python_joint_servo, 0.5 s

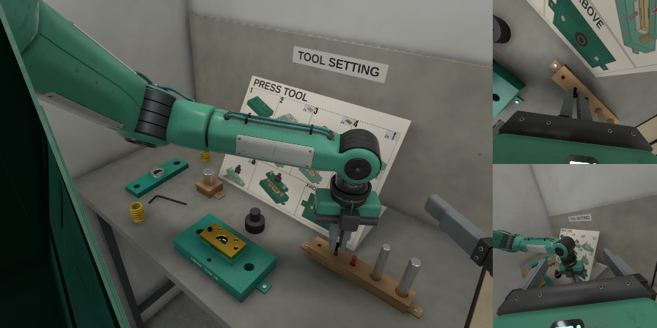R joints 6 15 -18 116 -102 50 -48, 526 -19 315, 39 92 -7, 92 -40 -5, 110. L joints 39 31 -62 91 48 -87 -80, 553 168 62, 1 0 -100, 77 -64 1, 9. Torso joints 863. Base. Camera 150 -91 555, 47 68 -56, 82 -57 0
right.servo_j([0.101, 0.265, -0.312, 2.022, -1.783, 0.875, -0.845])
right.gripper.move(0.110)
left.servo_j([0.677, 0.537, -1.077, 1.580, 0.830, -1.514, -1.398])
left.gripper.move(0.009)
torso.move(0.863)
base.move(0.000, 0.000, 0.000)

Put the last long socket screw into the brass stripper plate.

right.servo_j([0.100, 0.265, -0.312, 2.023, -1.783, 0.874, -0.844])
left.servo_j([0.600, 0.666, -0.956, 1.868, 0.852, -1.665, -0.977])
left.gripper.move(0.000)
